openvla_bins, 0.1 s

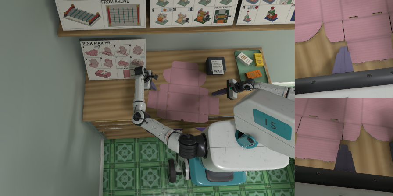R 470 -27 1494, -58 22 79, 12 -93 34, 0. L 52 -69 1510, 38 36 86, -11 93 -34, 0. Base. Camera 2203, 0 -36 -93

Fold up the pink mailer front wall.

128 132 127 128 128 128 0 128 132 127 128 128 128 1 128 128 128
